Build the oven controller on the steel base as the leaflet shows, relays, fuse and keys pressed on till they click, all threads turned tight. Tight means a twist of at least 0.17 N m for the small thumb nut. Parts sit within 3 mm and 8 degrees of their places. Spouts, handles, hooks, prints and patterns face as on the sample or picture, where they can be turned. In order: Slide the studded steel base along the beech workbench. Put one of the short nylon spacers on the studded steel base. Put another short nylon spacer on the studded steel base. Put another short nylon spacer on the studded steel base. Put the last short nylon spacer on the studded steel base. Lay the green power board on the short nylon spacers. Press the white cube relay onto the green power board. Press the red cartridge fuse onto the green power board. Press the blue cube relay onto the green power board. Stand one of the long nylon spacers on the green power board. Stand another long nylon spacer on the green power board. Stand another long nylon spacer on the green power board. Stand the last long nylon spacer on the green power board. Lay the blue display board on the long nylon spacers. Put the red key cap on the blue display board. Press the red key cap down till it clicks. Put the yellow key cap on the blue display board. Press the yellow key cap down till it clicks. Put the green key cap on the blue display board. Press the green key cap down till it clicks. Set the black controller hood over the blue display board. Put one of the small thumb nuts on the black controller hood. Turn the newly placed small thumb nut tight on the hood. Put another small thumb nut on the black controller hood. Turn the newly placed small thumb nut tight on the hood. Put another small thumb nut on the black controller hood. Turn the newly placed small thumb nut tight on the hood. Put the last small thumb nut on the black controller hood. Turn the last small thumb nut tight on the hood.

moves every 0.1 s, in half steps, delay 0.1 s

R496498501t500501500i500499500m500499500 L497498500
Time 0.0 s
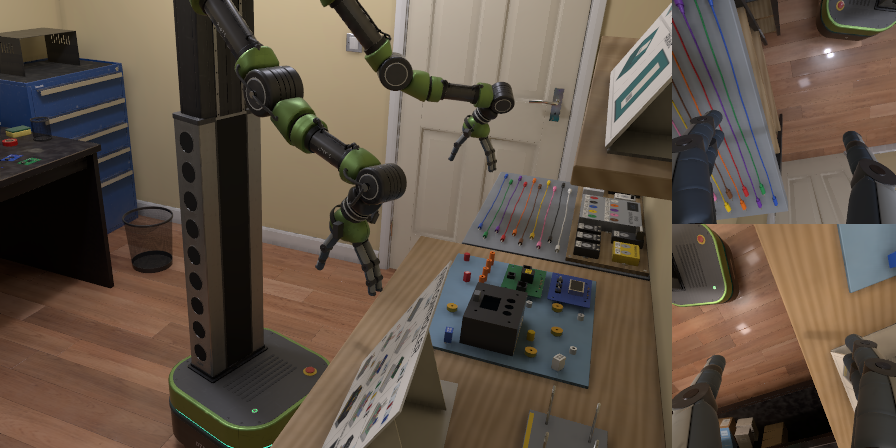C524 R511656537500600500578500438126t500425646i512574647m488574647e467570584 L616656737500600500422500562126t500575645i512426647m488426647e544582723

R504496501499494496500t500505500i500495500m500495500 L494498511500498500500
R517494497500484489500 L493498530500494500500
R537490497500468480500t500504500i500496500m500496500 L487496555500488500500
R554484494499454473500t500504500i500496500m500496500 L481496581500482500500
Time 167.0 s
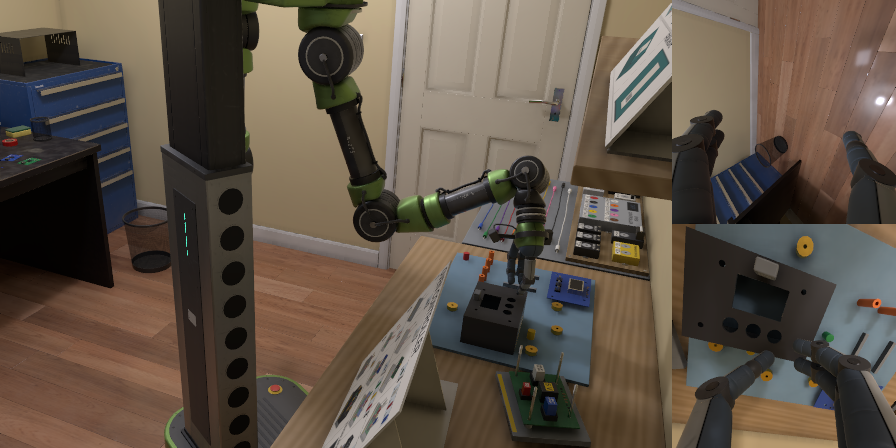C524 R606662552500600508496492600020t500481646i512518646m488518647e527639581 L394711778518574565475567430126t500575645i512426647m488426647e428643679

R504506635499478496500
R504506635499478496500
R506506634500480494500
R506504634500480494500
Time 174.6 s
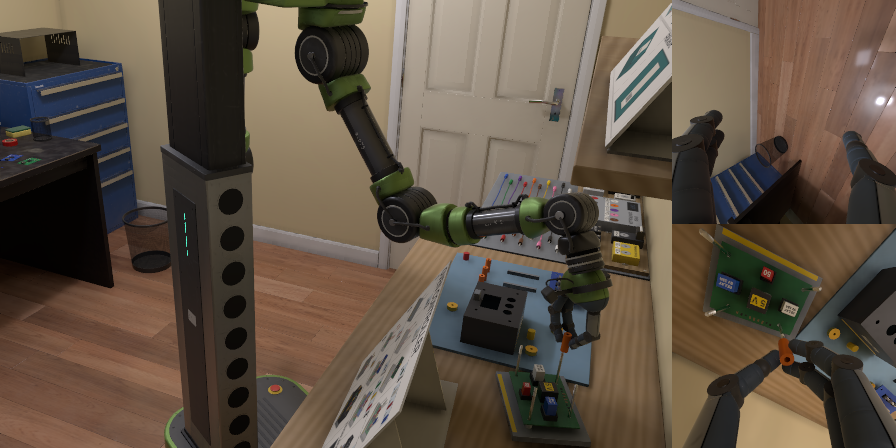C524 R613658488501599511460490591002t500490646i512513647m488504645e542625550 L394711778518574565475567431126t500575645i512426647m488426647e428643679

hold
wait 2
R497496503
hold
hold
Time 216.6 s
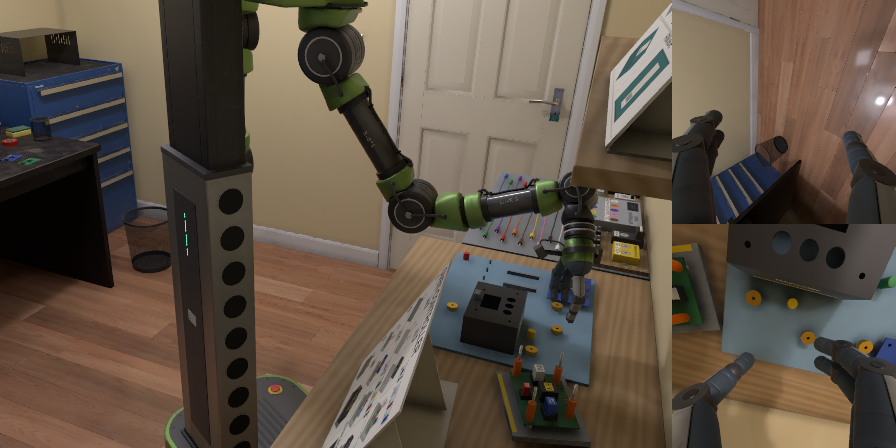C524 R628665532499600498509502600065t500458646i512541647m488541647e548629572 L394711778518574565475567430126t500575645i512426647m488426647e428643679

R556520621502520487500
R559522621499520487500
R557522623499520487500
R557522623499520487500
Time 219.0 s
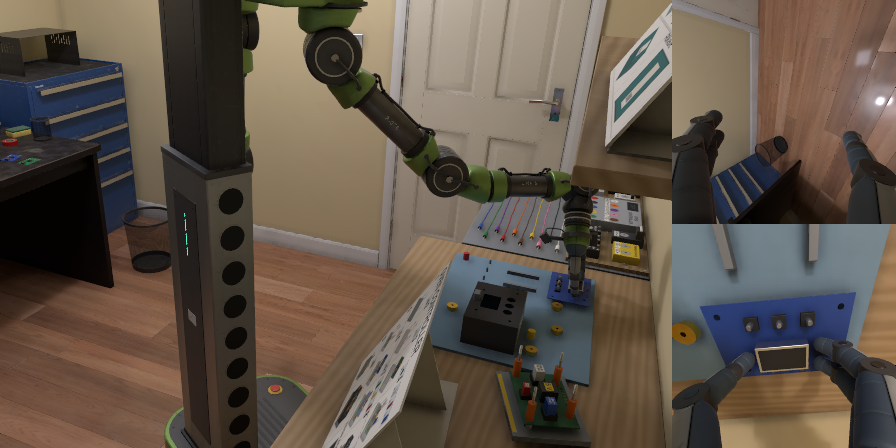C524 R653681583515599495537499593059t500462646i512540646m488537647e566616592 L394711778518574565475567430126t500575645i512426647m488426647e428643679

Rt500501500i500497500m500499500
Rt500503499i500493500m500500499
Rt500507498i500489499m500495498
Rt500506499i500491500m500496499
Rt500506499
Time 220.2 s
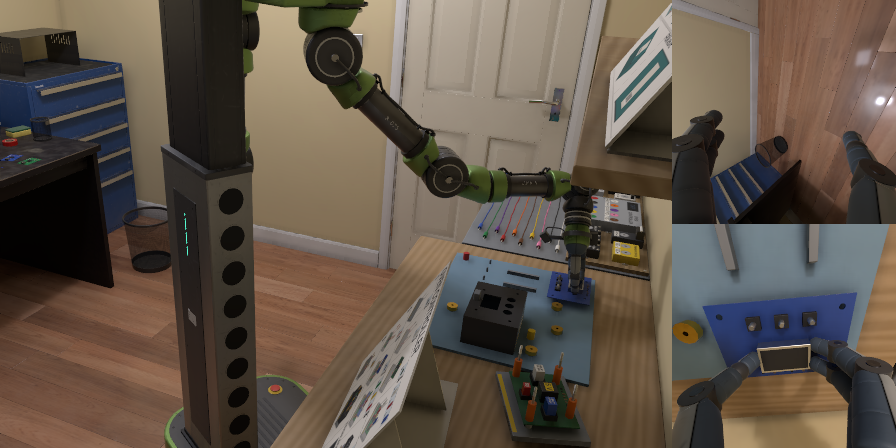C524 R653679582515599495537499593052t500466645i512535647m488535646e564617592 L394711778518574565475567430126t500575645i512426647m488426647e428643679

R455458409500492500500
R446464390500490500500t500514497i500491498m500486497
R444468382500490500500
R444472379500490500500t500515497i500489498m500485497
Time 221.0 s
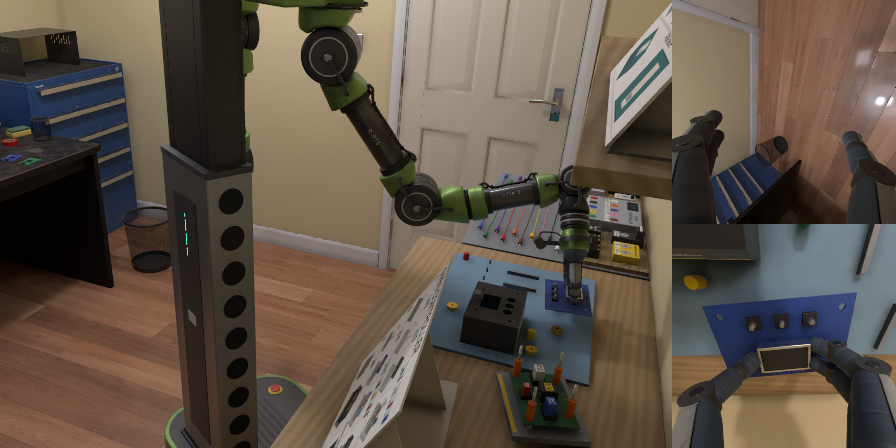C524 R636668546515599497527499596051t500467645i512535646m488534646e548630577 L394711778518574565475567431126t500575645i512426647m488426647e428643679

R443470380499490498500
R443472380499490498500t500520495i500485497m500481496
R444470382500490500500t500521494m500480496
R444470382500490500500
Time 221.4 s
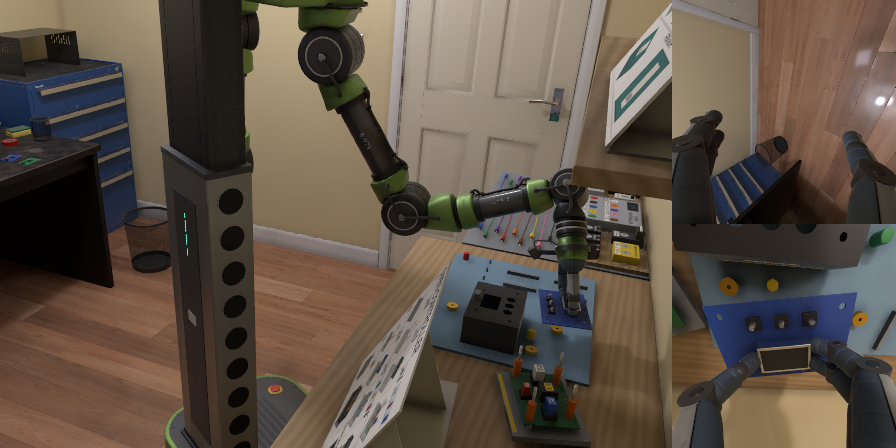C524 R626663525516599498520499598050t500467645i512535646m488534646e542632569 L394711778518574565475567431126t500575645i512426647m488426647e428643679

R444470382500490500500t500523493i500484497m500479495
R443470380497490500500
R443470380497490500500t500524493i500482497m500478495
R443470380499490498500
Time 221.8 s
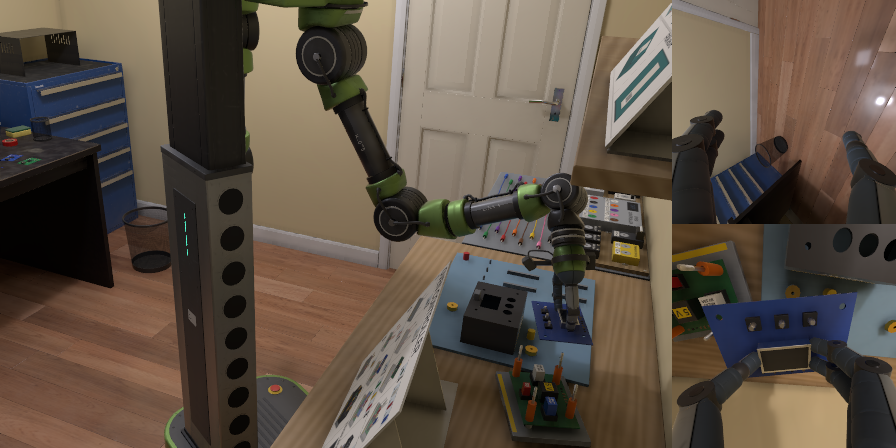C524 R617658504515599499514499599050t500467645i512535646m488534646e539631561 L394711778518574565475567431126t500575645i512426647m488426647e428643679

R444470382500490500500t500526492i500481496m500476494
R445476386500490500500i500480496
R454498405500492500500t500527491i500479495m500475493
R464520428499494498500
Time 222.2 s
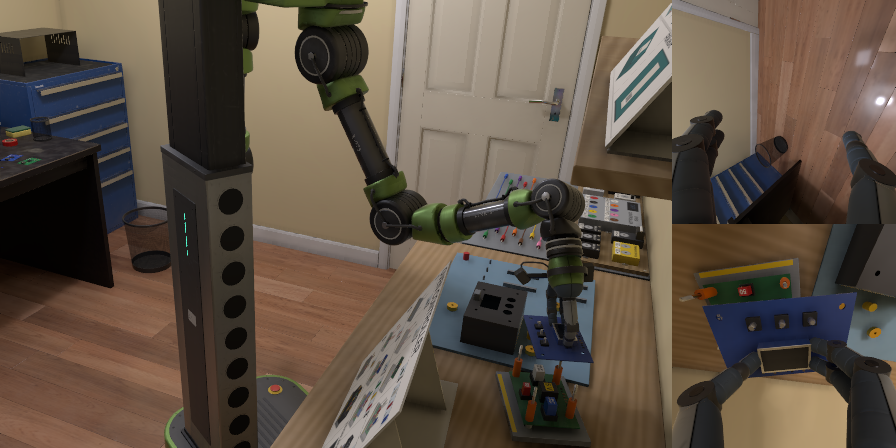C524 R608654484516599500508499600050t500467645i512535647m488534646e538629552 L394711778518574565475567431126t500575645i512426647m488426647e428643679

R477534459t500529490i500478494m500474493
R488536481
R495524494498500501500t500530489i500477494m500472492
hold
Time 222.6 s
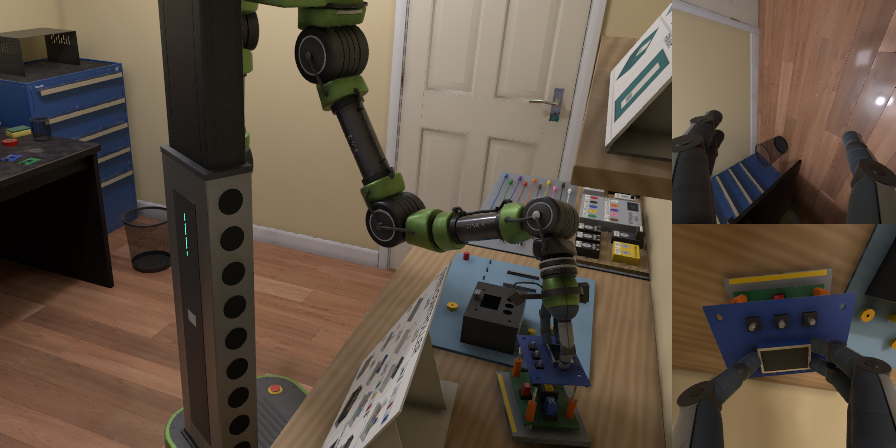C524 R604659477516599500506499600050t500468645i512534646m488534646e536629551 L394711778518574565475567431126t500575645i512426647m488426647e428643679

hold
hold
R497500500501498502500
R497504500505498503500
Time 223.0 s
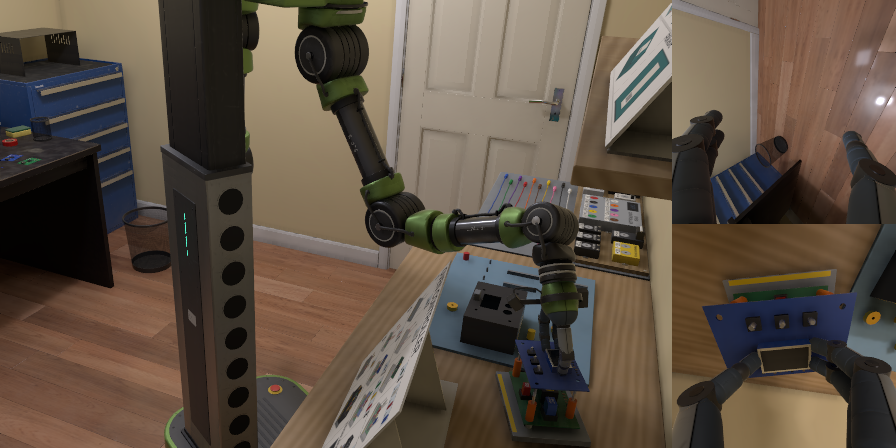C524 R604660476515599500506499600049t500468644i512534646m488534646e536629551 L394711778518574565475567431126t500575645i512426647m488426647e428643679

R497506500
R497510500
R497510500
R497510500t500531489i500476494
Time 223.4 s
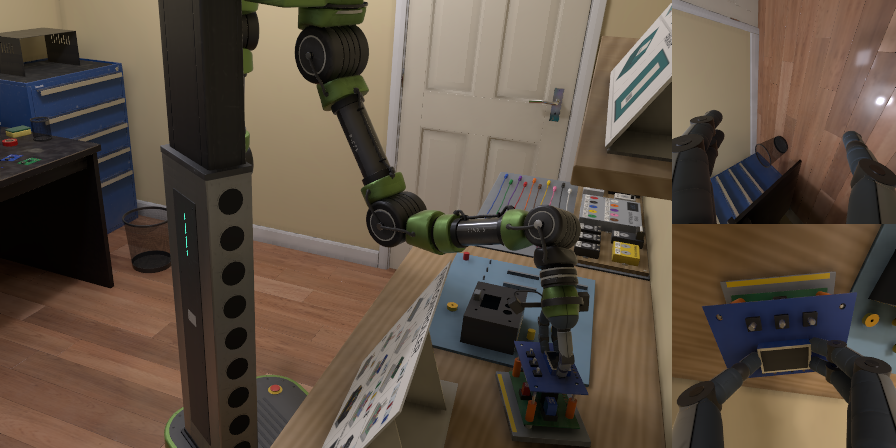C524 R604662476514599502505497600049t500468644i512534646m488534646e536628550 L394711778518574565475567431126t500575645i512426647m488426647e428643679

R497506500
hold
hold
hold
R498508501
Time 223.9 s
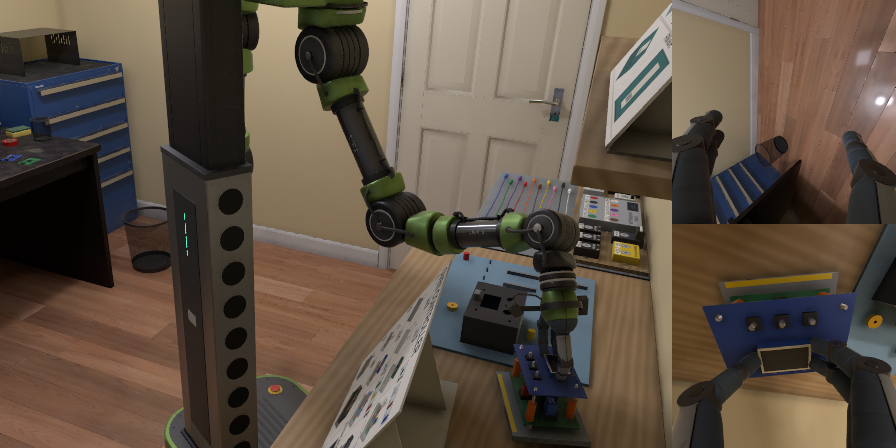C524 R604663476514599502505497600049t500468644i512534646m488534646e536629550 L394711778518574565475567431126t500575645i512426647m488426647e428643679

R498518501
R498528501
R498530501
R497526500
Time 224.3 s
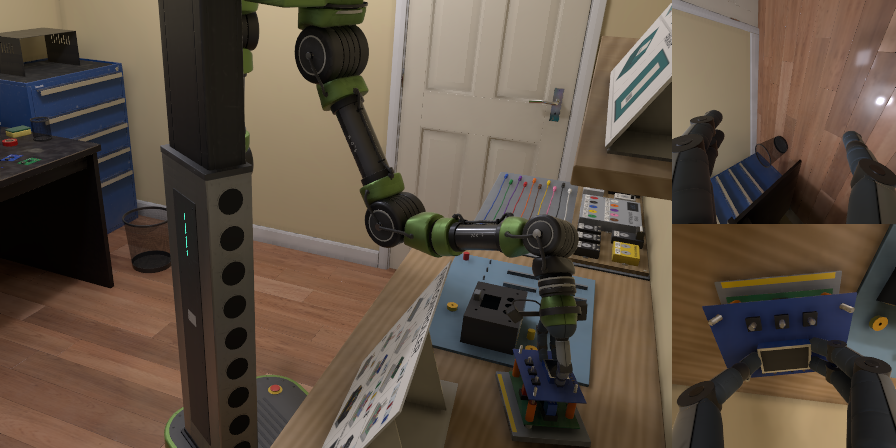C524 R604667476514599502505497600049t500468645i512534646m488534646e536629551 L394711778518574565475567431126t500575645i512426647m488426647e428643679

R497518500
R497508500500500500500
hold
hold
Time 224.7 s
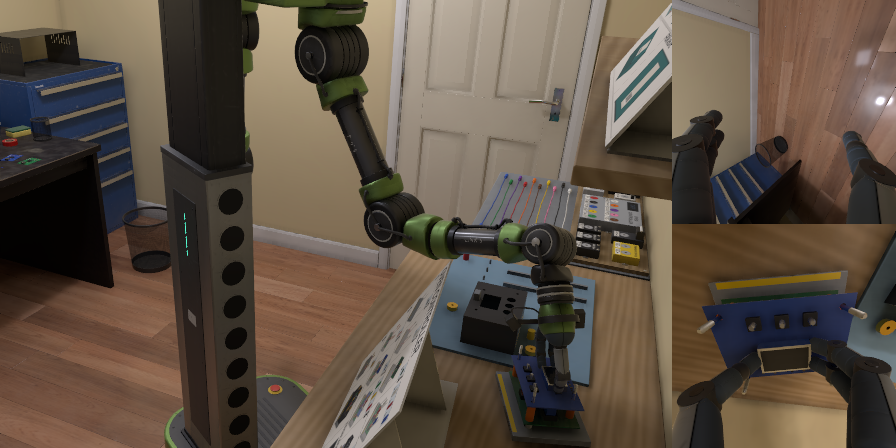C524 R604670476514599502505497600049t500468645i512534646m488534646e535629551 L394711778518574565475567431126t500575645i512426647m488426647e428643679

Rt500523493i500481496m500478495
Rt500508498i500494499m500492499
Rt500499500i500501500m500501500
Rt500498500i500502500m500502500
Rt500497500i500503500m500503500
Rt500497500i500504500m500503500
Rm500503500
Rt500498500i500503500m500501500
R500498500t500498500
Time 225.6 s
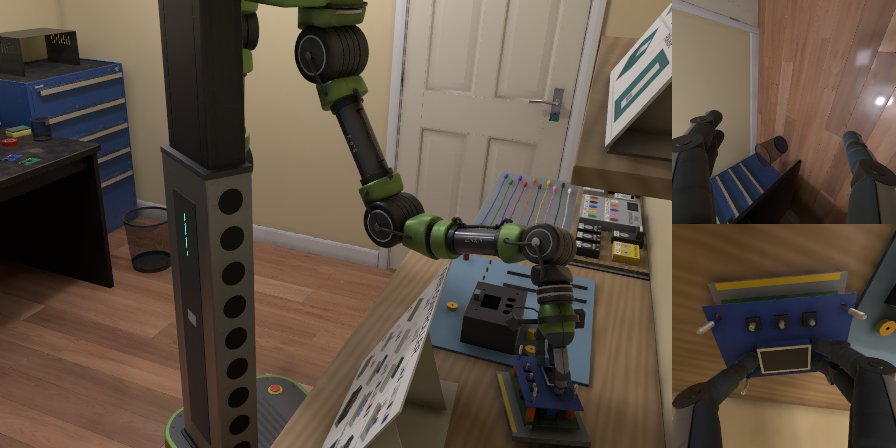C524 R604670476514599502505497600059t500463644i512539646m488539646e535629551 L394711778518574565475567431126t500575645i512426647m488426647e428643679

R498486501i500502500
R500468503
R498442510500498500500t500498500i500499500
R497426521500496500500t500499501
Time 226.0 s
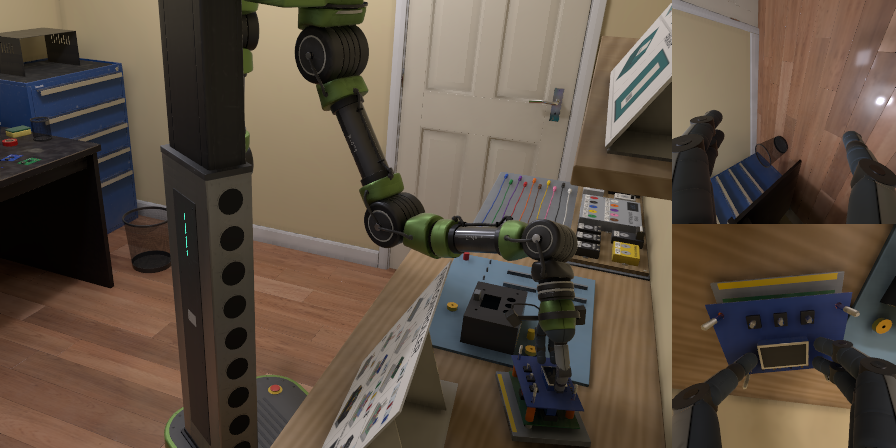C524 R604666477514599502505497600061t500462644i512540646m488539646e536629551 L394711778518574565475567431126t500575645i512426647m488426647e428643679

R494428542501494502500t500499501
R493442562500492503500
R493468589500488503500
R492488609500484503500
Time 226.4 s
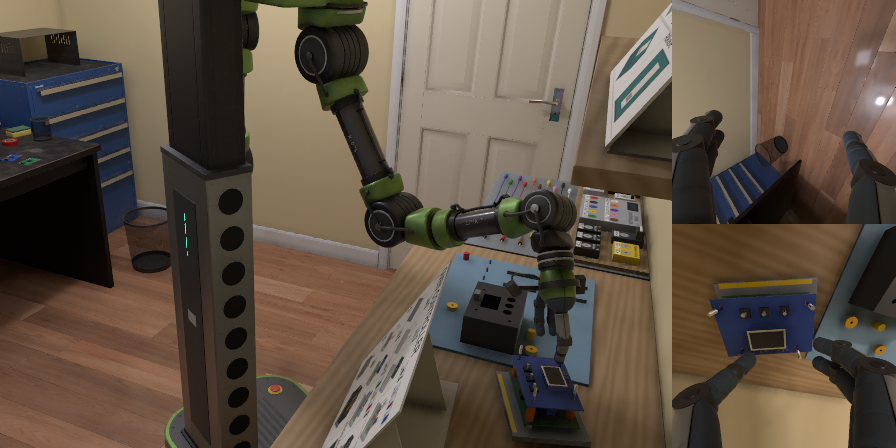C524 R603655486513599502500498600061t500460645i512539646m488539646e535631554 L394711778518574565475567431126t500575645i512426647m488426647e428643679

R490506626500482503500
R490512631500482503500
R490516634500482503500
R490516634500482503500
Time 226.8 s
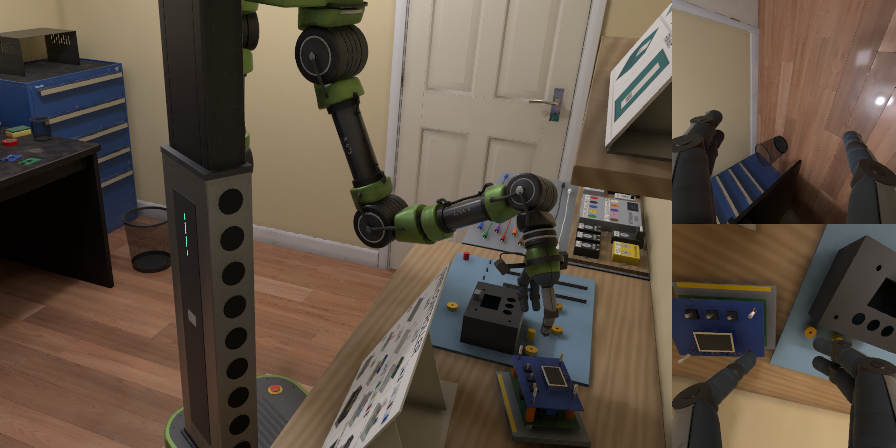C524 R602657508511599503490498599061t500461645i512539646m488539646e528637566 L394711778518574565475567430126t500575645i512426647m488426647e428643679

R490518634501482504500
R491518635501482504500
R491518635501480504500
R490518634498480504500
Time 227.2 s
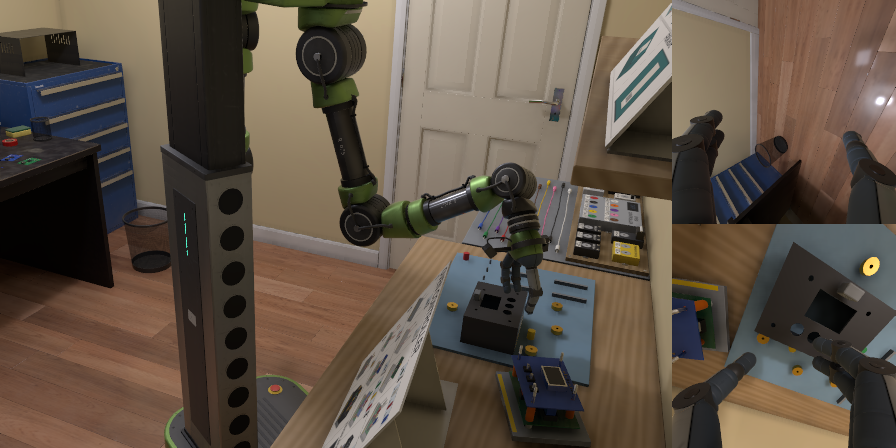C524 R600660532508600503479499598061t500461645i512539646m488539646e520641577 L394711778518574565475567430126t500575645i512426647m488426647e428643679

R490518634500480503500
R490518634500482503500
R490518634500482503500
R491518633500482503500
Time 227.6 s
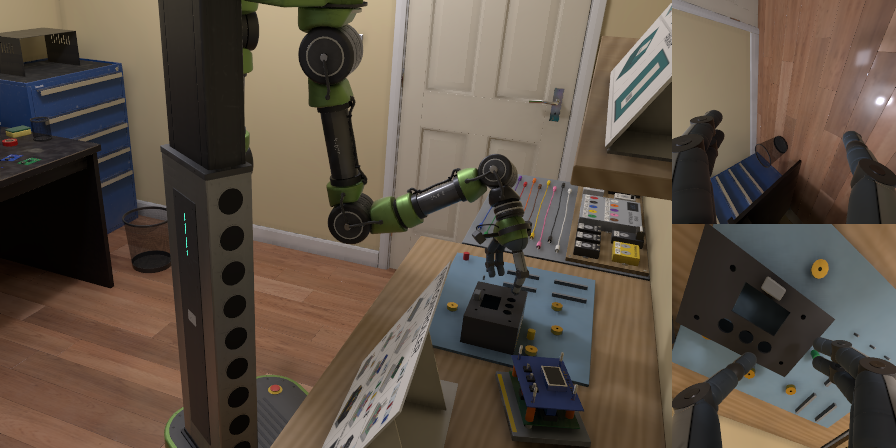C524 R599663556506600503468499595061t500461645i512539646m488539646e512643583 L394711778518574565475567430126t500575645i512426647m488426647e428643679

R491518633500480503500
R490518634500480503500
R490516634500482503500
R490516634500482503500
